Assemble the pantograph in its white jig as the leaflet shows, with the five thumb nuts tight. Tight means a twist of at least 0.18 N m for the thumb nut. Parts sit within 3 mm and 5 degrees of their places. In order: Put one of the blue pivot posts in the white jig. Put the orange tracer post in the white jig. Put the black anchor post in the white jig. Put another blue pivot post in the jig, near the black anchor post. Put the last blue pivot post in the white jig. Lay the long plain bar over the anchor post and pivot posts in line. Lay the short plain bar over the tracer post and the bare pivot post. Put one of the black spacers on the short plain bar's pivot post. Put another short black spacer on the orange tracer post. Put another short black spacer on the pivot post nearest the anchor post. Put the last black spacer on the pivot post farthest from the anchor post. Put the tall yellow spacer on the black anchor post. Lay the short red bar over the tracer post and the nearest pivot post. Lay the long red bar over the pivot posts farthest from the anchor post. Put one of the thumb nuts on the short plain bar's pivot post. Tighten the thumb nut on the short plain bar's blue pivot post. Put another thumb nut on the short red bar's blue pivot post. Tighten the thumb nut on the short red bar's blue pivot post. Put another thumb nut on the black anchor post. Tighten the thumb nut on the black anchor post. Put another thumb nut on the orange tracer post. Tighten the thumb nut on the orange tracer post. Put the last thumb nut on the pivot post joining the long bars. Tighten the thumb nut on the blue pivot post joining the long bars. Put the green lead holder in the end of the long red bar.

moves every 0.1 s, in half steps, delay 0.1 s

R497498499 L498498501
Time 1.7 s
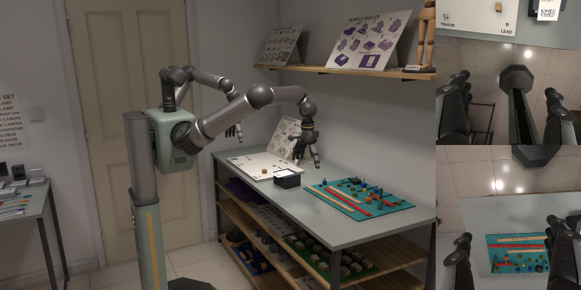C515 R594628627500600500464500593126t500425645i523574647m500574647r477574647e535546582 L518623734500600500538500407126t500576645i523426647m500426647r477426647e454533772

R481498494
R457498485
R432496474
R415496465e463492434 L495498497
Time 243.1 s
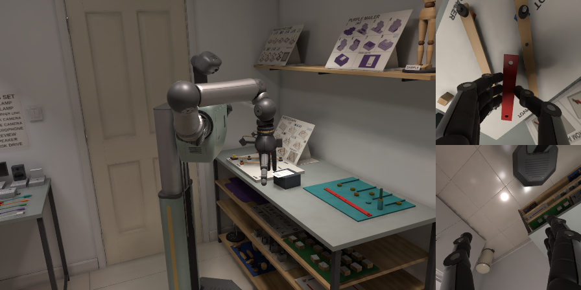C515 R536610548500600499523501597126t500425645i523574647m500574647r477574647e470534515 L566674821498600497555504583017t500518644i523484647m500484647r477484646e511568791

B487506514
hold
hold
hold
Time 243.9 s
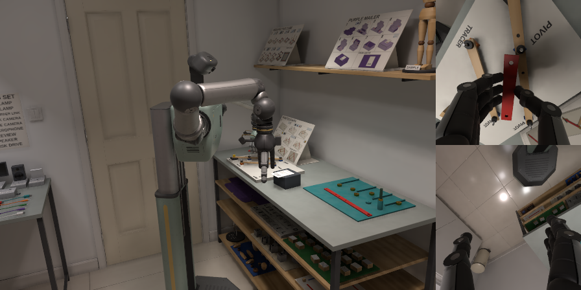C515 R536611553500600499520501598126t500425645i523574647m500574647r477574647e471534520 L556673828497600497552504585017t500518644i523484646m500484646r477484646e500568797

hold
hold
hold
L489498499500484500500
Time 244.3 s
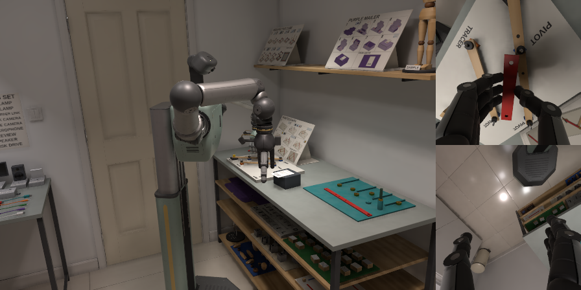C515 R536611553500600499520501598126t500425645i523574647m500574647r477574647e471534520 L556673827497600497552504585017t500518644i523484646m500484646r477484646e500568797

L483498499500470500500
L481498500500464500500
L480498498500462500500
L482498497500462500500
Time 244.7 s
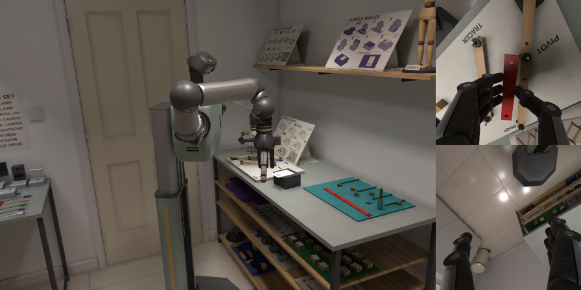C515 R536611553500600499520501598126t500425645i523574647m500574647r477574647e471534520 L553674827497600497530504595017t500518644i523484646m500484646r477484646e497567798

L482498497500462500500
L480498498500464500500
L481498500500464500500
L481498500500464500500
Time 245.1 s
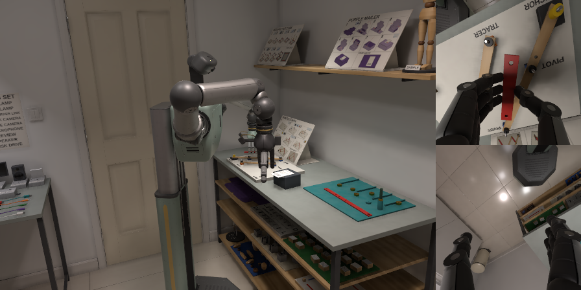C515 R536611553500600499520501598126t500425645i523574647m500574647r477574647e471534520 L550674827498600496506504600017t500518644i523484646m500484646r477484646e494566798

L482498497500464500500
L480498498500464500500
L483498499500464500500
L481500500500464500500
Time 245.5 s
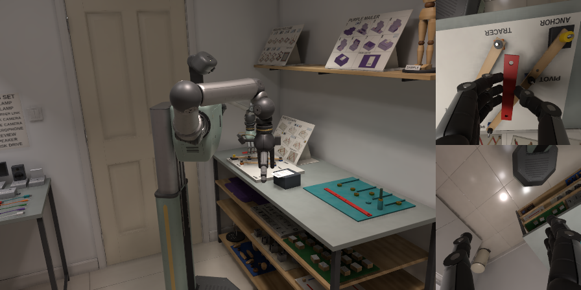C515 R536611553500600499520501598126t500425645i523574647m500574647r477574647e471534520 L546674827499600496478503598017t500518644i523484646m500484646r477484646e491564798

L480500498500464500500
L480500498500462500500e479504501
L482500497500462500500
L482500497500464500500
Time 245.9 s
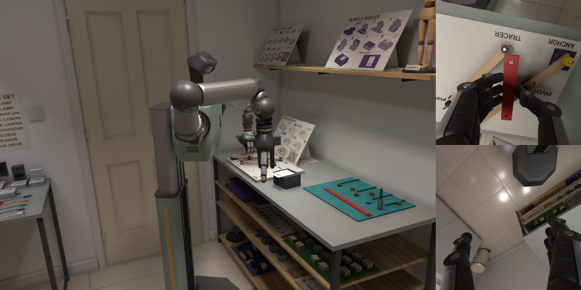C515 R536611553500600499520501598126t500425645i523574647m500574647r477574647e471534520 L542674827501600496449503586017t500518644i523484646m500484646r477484646e486565798

L480502498500464500500
L481502500500464500500
L483502499500464500500
L483504499500466500500
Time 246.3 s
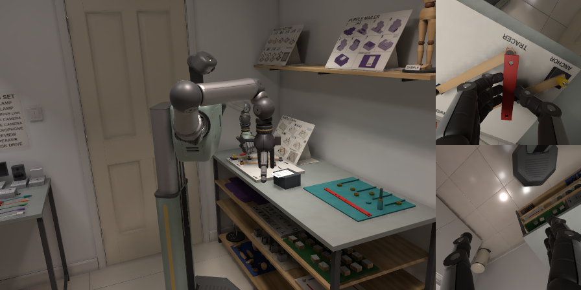C515 R536611553500600499520501598126t500425645i523574647m500574647r477574647e471534520 L539675827501600497427503569017t500518644i523484646m500484646r477484646e482564797

L482506497500470500500
L487514498500478500500
L491518499500486500500
L497512499
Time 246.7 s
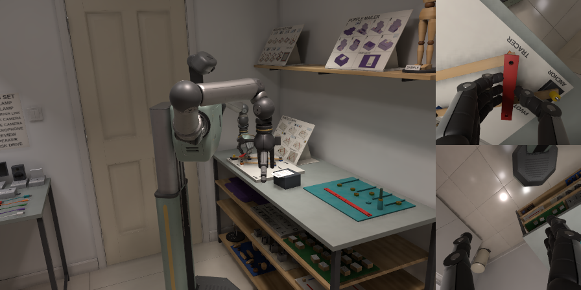C515 R536611553500600499520501598126t500425645i523574647m500574647r477574647e471534520 L536678827502600497417503555017t500518644i523484646m500484646r477484646e481565797

L497504499500498500500
hold
hold
L499496498501498497500
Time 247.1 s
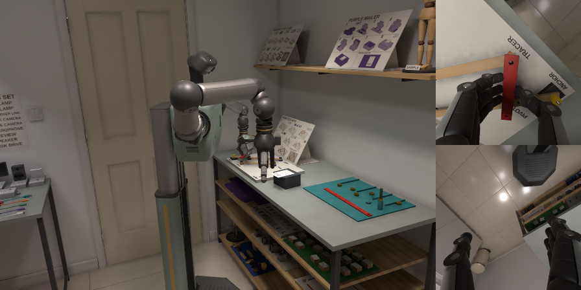C515 R536611553500600499520501598126t500425645i523574647m500574647r477574647e471534520 L536679827502600497416503554017t500518644i523484646m500484646r477484646e481565797

hold
L499500498
L499502498
L497504499
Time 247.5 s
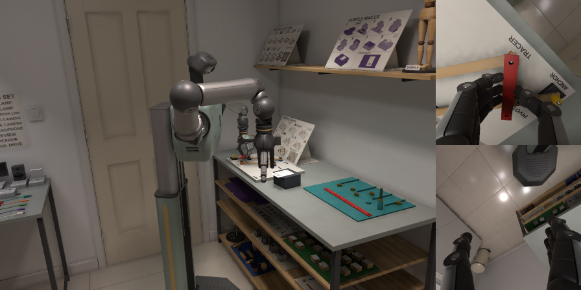C515 R536611553500600499520501598126t500425645i523574647m500574647r477574647e471534520 L536680827503600498416504554017t500518644i523484646m500484646r477484646e481566797

L497506499
L497506499
L497506499
hold
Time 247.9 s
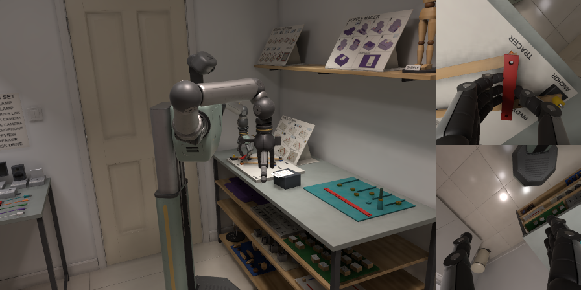C515 R536611553500600499520501598126t500425645i523574647m500574647r477574647e471534520 L536681827502600498416503554017t500518644i523484646m500484646r477484646e482566797

hold
hold
L497506499
L497512499
L497510499
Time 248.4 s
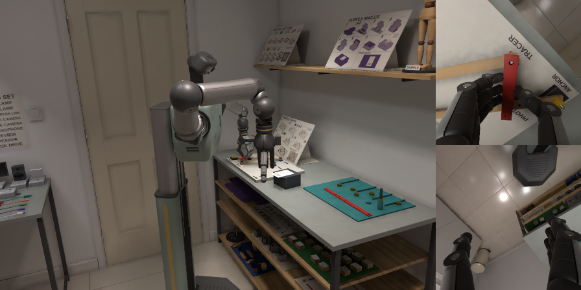C515 R536611553500600499520501598126t500425645i523574647m500574647r477574647e471534520 L536683827503600498416503554017t500518644i523484646m500484646r477484646e482567798

L497502499
hold
L497496499502500499500
hold
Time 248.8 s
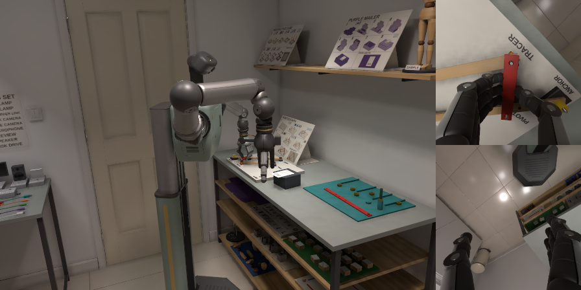C515 R536611553500600499520501598126t500425645i523574647m500574647r477574647e471534520 L536684827503600498416503554017t500518644i523484646m500484646r477484646e482567798

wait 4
Lt500490496i500506498m500505498r500506498
Lt500499500i500501500m500501500r500501500
Lt500501500i500499500m500499500r500499500
hold
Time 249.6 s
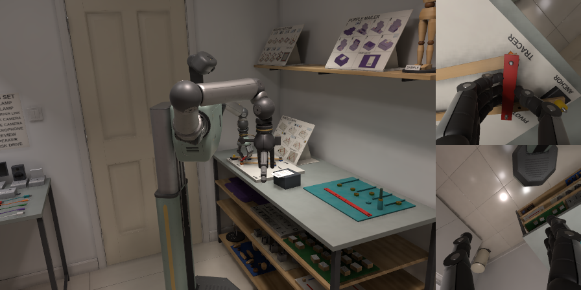C515 R536611553500600499520501598126t500425645i523574647m500574647r477574647e471534520 L536683827503600498416503554019t500520645i523483646m500484646r477484647e482567798

hold
hold
Lt500503500i500496500m500496500r500496500
Lt500507500i500492500m500492500r500491500
Lt500509500i500492500
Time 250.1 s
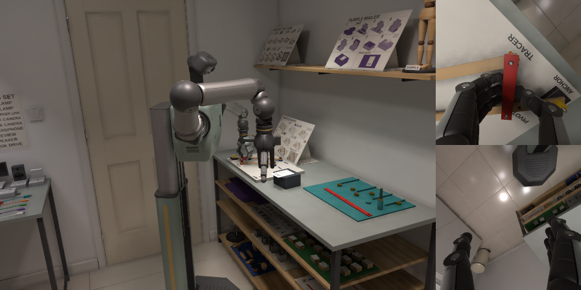C515 R536611553500600499520501598126t500425645i523574647m500574647r477574647e471534520 L536683827503600498416503554025t500522645i523480646m500480646r477480647e482567798

Lt500505500i500495500m500495500r500495500
Lt500501500
hold
L499490498t500501500i500499500m500499500r500499500
L499480498t500501500e489502499
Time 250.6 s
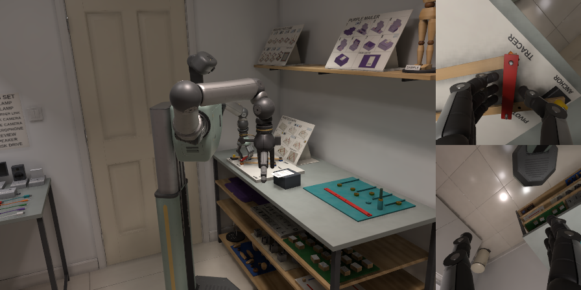C515 R536611553500600499520501598126t500425645i523574647m500574647r477574647e471534520 L536683827503600498416503554035t500527645i523475646m500475646r477475647e482567798

L497466499t500502500i500498500m500498500r500498500
L497454499
L497452499i500499500
L497456499
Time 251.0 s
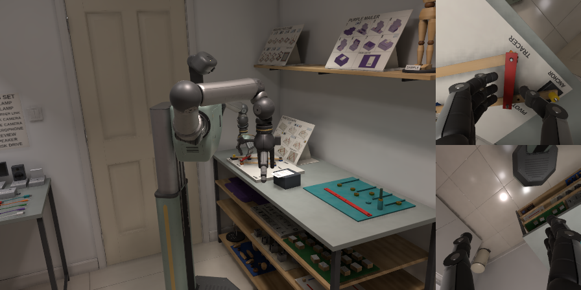C515 R536611553500600499520501598126t500425645i523574647m500574647r477574647e471534520 L536676827503600498416503553038t500528645i523473646m500473646r477473647e479565797

L499470498
L499486498
L497496499
hold
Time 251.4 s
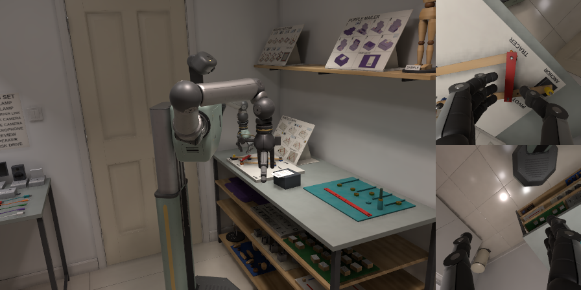C515 R536611553500600499520501598126t500425645i523574647m500574647r477574647e471534520 L536671827503600498416503553038t500529645i523473646m500473646r477473647e477563796

hold
Lt500502501i500496501m500498501r500496501
Lt500514504i500483503m500487504r500483502
Lt500527505i500457501m500470504r500457500
Lt500538501i500434485m500460500r500434485
Lt500535498i500443481m500465497r500443481
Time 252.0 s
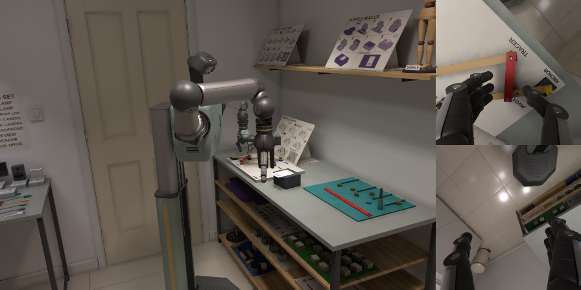C515 R536611553500600499520501598126t500425645i523574647m500574647r477574647e471534520 L536671827503600498416503553072t500544649i523447650m500454651r477447650e477563796

Lt500524496
Lt500514496i500485490r500485490
Lt500509497i500493495r500493495
Lt500505498m500499499
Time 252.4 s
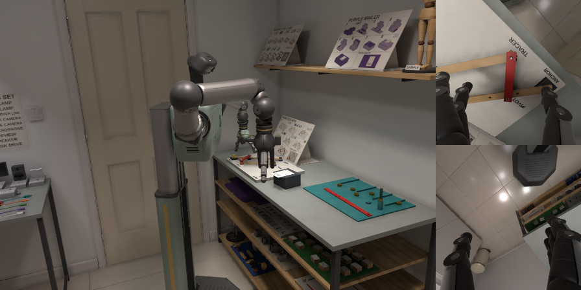C515 R536611553500600499520501598126t500425645i523574647m500574647r477574647e471534520 L536671827503600498416503553126t500572646i523400631m500427647r477400631e477563796

B501500497
B506499488
B512497476
B519495463
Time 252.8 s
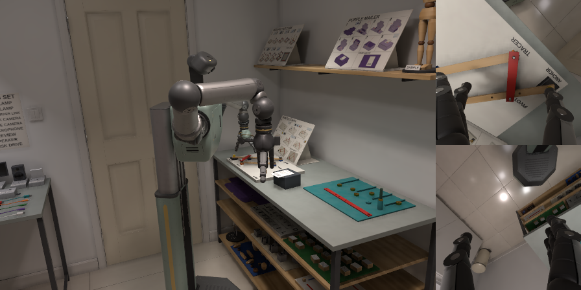C515 R535610551500600499522501597126t500425645i523574647m500574647r477574647e469534519 L541671825503600498417504555126t500575645i523399630m500426647r477397629e485563795

B524493452
B529491441
B533490434
B536489428
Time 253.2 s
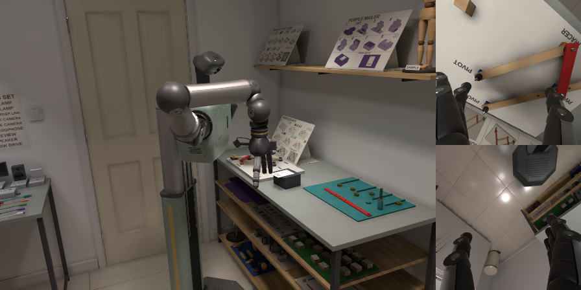C515 R528611535500600499537501593126t500425645i523574647m500574647r477574647e456534513 L577671805503600498426503568126t500575645i523399630m500426647r477397629e518563783

B537488425
B537488424
B536489426
B535489427
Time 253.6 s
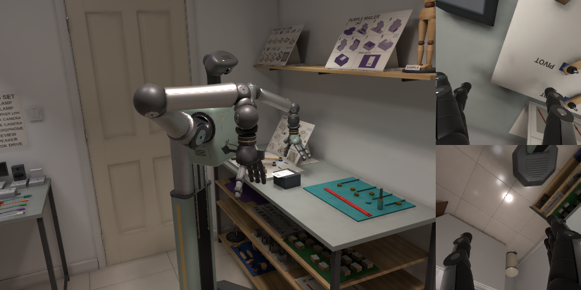C515 R514611514499600500557501582126t500425645i523574647m500574647r477574647e438534509 L621671766502600497443503582126t500575645i523399630m500426647r477397629e559563758

B532490434
B528491443
B523493453
B518495463
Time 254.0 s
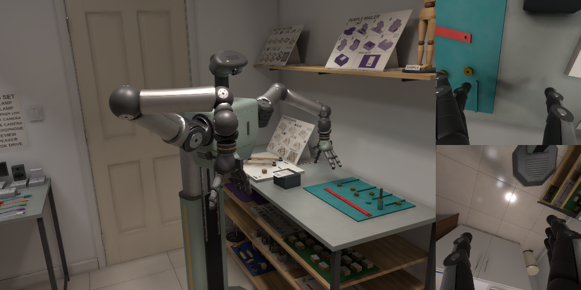C515 R498611499499600500571500570126t500425645i523574647m500574647r477574647e423534509 L651671727501600497460503592126t500575645i523399630m500426647r477397629e587563732

B512497476
B505499489
hold
hold
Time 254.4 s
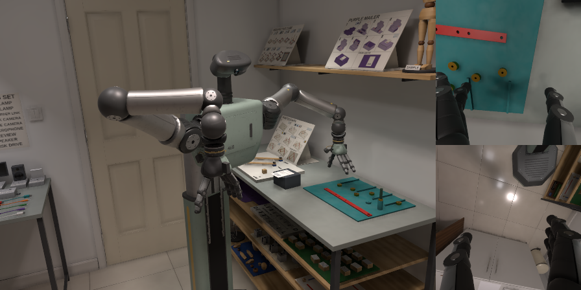C515 R492611495500600500576500565126t500425645i523574647m500574647r477574647e420534509 L658671713501600497466503594126t500575645i523399630m500426647r477397629e593563725

hold
hold
hold
hold
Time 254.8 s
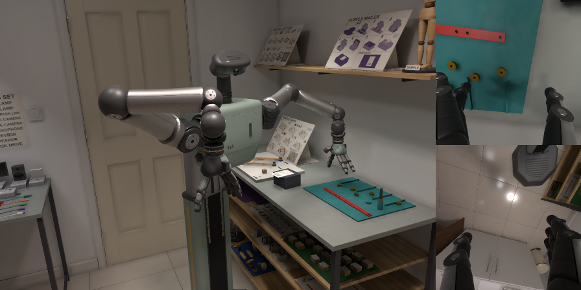C515 R492611496500600500575501566126t500425645i523574647m500574647r477574647e420534509 L658671714501600497465503594126t500575645i523399630m500426647r477397629e593563725

hold
hold
R496496501 L498496501
R497486499e502486499 L497484499e502486499
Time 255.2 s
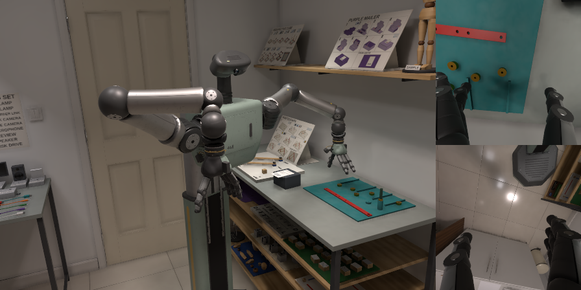C515 R492611496499600500576501566126t500425645i523574647m500574647r477574647e420534509 L658671714501600497465503594126t500575645i523399630m500426647r477397629e593563725

R497470499e502468499 L497468499e502468499
R497456499e502456499 L498454501e500458500
R496448501e501452502 L498446501e498454501
R496448501e501452504 L496446501e498454501
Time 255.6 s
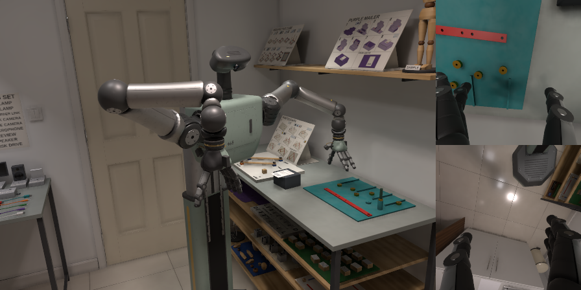C515 R492603496499600500575501566126t500425645i523574647m500574647r477574647e420526510 L659663714501600497465503594126t500575645i523399630m500426647r477397629e592555725

R496454501e501456502 L496454501e500458500
R498462501e501462497 L497462499e502462499
R497476499e501470496 L497474499e506468498
hold
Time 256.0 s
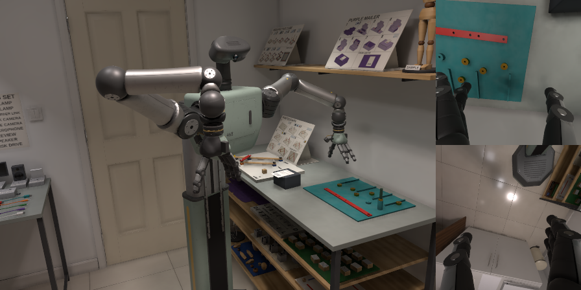C515 R492594496500600500575501566126t500425645i523574647m500574647r477574647e420517510 L658654714501600497465503594126t500575645i523399630m500426647r477397629e593546725

hold
L498498501
hold
hold
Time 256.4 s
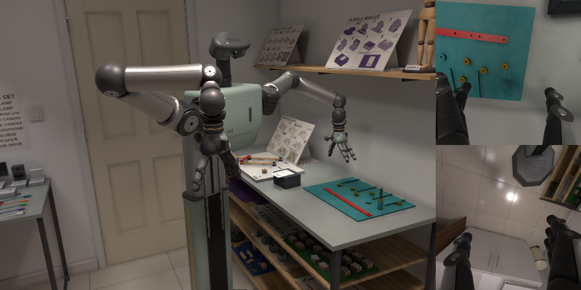C515 R492594496499600500576501566126t500425645i523574647m500574647r477574647e420517509 L658654714501600497465503594126t500575645i523399630m500426647r477397629e593546725

L495502485500512500500t500497500m500503500
L494510470500526500500t500493500m500507500
L493514460500532500500t500490500m500510500
L491514459500534500500t500489500m500511500
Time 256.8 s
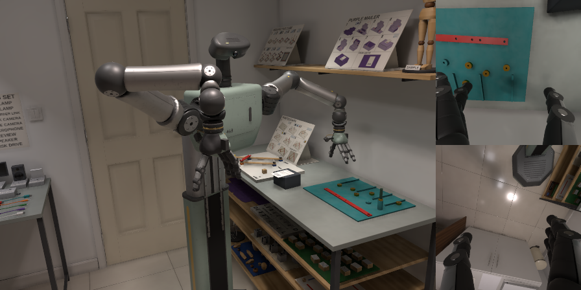C515 R492594496499600500575501566126t500425645i523574647m500574647r477574647e420517509 L658656710501600497477503597122t500571645i523399630m500431647r477397629e595546724

L490514457500536500500t500490500m500511500
L492514456499536498500t500492500m500511500
L492514456499536498500t500494500m500511500
L490514457500536500500t500494500m500511500
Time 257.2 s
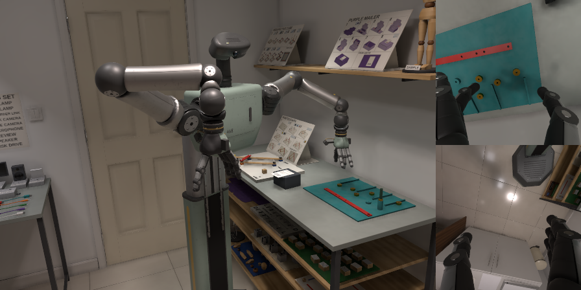C515 R492594496499600500575501566126t500425645i523574647m500574647r477574647e420517509 L657659700500600497504503600098t500560646i523399630m500445647r477397629e598547722

L492514456500536500500t500494499m500511498
L492516456500536500500t500493499m500512493
L492516456500536500500t500492499m500512489
L492516456500536500500t500491499m500511486
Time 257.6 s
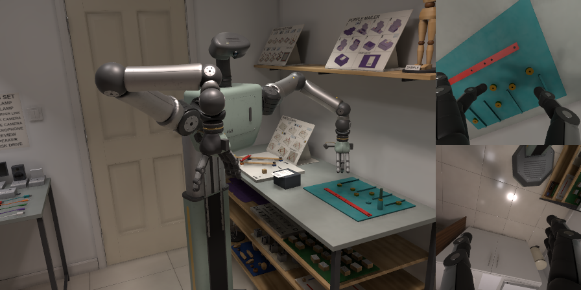C515 R492594496499600500575501566126t500425645i523574647m500574647r477574647e420517509 L656663690499600497531503595077t500553645i523399630m500459643r477397629e602549719

L492516456500536500500t500491497m500510490
L492518456499536498500t500491494m500509494
L493518458499534498500t500491491m500503498
L490520457500536500500t500490487m500503499
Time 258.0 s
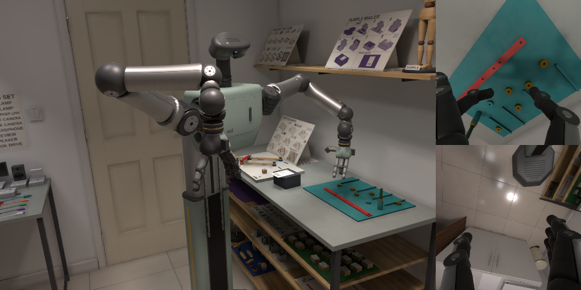C515 R492594496499600500575501566126t500425645i523574647m500574647r477574647e420517509 L654667681498600498555503583054t500543642i523399630m500472631r477397629e607551716

L493520458500536500500t500490489m500502500
L492520456500536500500t500490492
L492522456500536500500t500497501m500503499
L492526456500536500500i500501501m500510496r500502502
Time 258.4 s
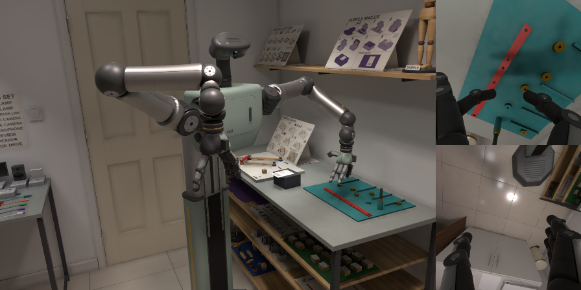C515 R492594496499600500575501566126t500425645i523574647m500574647r477574647e420517510 L653672673497600498574503568041t500532630i523399630m500473631r477397629e611554713

L492528456500536500500t500504501i500499499m500501500r500501500
L493530458499534498500t500499498m500498501
L493536460499532498500i500498498r500499499
L493542465500530500500
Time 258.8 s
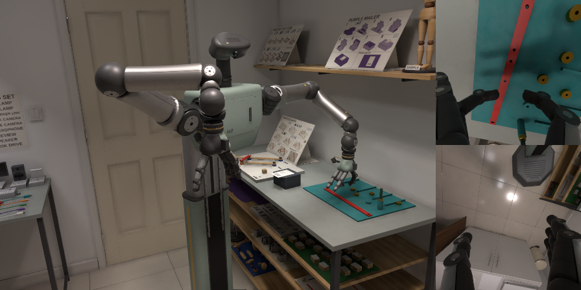C515 R492594496499600500575501566126t500425645i523574647m500574647r477574647e420517510 L652679662497600499590503543038t500532630i523399631m500476630r477401632e618562706

L494544477500520500500t500497499
L496540489500510500500i500497497
L497524497
hold
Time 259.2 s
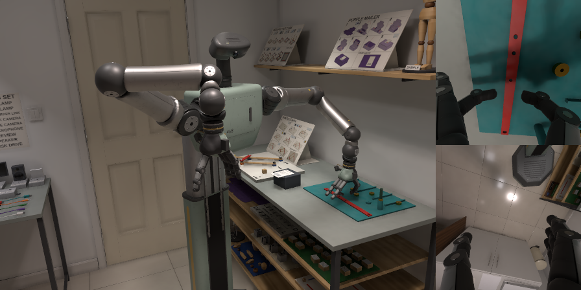C515 R492594496499600500575501566126t500425645i523574647m500574647r477574647e420517510 L652688657496600500595504531038t500529629i523400631m500474631r477399631e620566702

Lt500499500
Lr500498498
L497500499
L499514498499502498500
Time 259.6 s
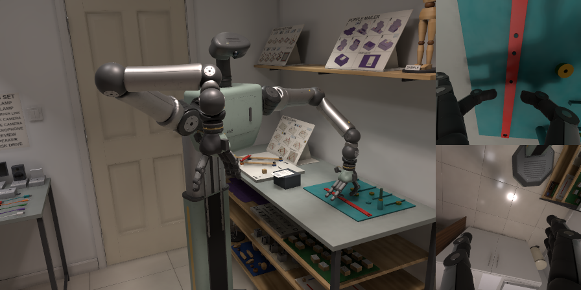C515 R492594496500600500575501566126t500425645i523574647m500574647r477574647e420517510 L651689658496600500595504531037t500528629i523399631m500474631r477399631e621567702

L500530500
L498532501r500497497
L498526501
L498516501
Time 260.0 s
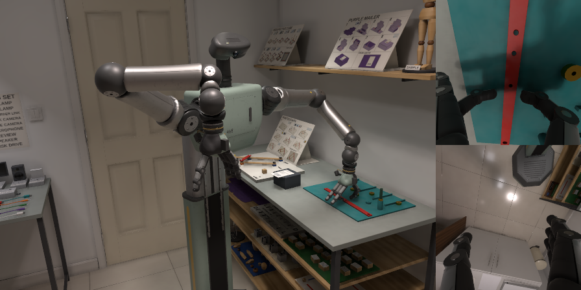C515 R492594496499600500575501566126t500425645i523574647m500574647r477574647e420517510 L652695657497600500595503530036t500528629i523399631m500474631r477399631e622570699

L498506501
hold
hold
Lt500498500i500498498m500502500r500498498
Lt500495500m500505500
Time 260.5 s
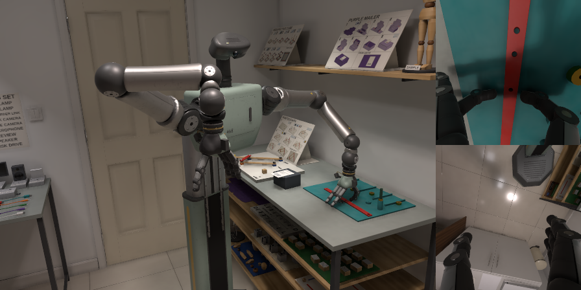C515 R492594496500600500575501566126t500425645i523574647m500574647r477574647e420517510 L652696657497600500595503530036t500528629i523399631m500474631r477399631e622570699

Lt500491500m500508500
Lt500489500m500511500
Lt500490500m500511500
Lt500492500m500505500
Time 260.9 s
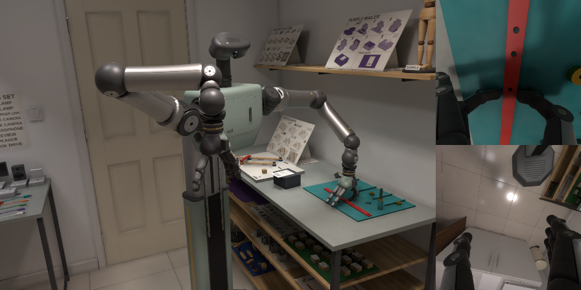C515 R492594496499600500575501566126t500425645i523574647m500574647r477574647e420517510 L652696657497600500595503530018t500519629i523400632m500484631r477400632e622570699

Lt500504500m500502499
Lt500502498i500499499m500505496r500499499
L496498501i500501500r500501500
L499488503t500498498i500501501m500507497r500501501
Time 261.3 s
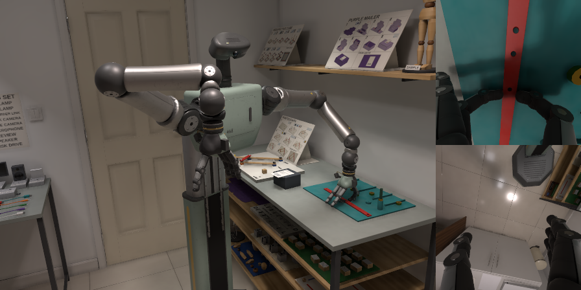C515 R492594496500600500575501566126t500425645i523574647m500574647r477574647e420517510 L652696657497600500595503530018t500521629i523401632m500485630r477401632e622570699

L501476502t500497499i500501501m500505500r500501501
L500466500t500496499m500504500
L498462501t500495498i500501500m500505498r500501500
L498472501t500494498i500502501m500507497r500502501
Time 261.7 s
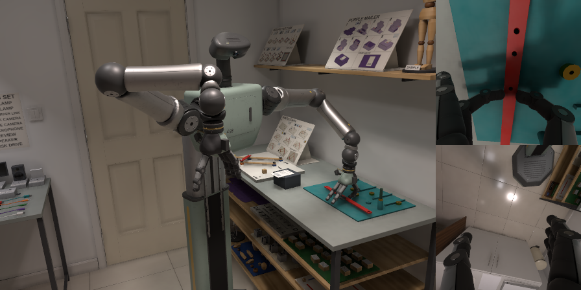C515 R492594496499600500575501566126t500425645i523574647m500574647r477574647e420517510 L652690657497600500595503530016t500520629i523403634m500487631r477403634e621567701

Li500502502m500509496r500502502
Lt500493497i500506504m500510495r500506504
Lt500493497i500507504m500511495r500507504
Lt500492496i500506504m500512494r500506504
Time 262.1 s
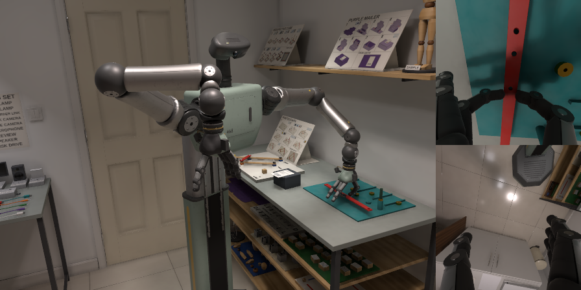C515 R492594496499600500575501566126t500425645i523574647m500574647r477574647e420517510 L652689657497600500595503530016t500520629i523409638m500487631r477409638e621567702

Lt500491496i500506504m500513493r500506504
R496502501 L496496501i500507504m500514492r500507504
R496508501e502508499 Le499504503
R496518501e502518499 L498496501e496510506
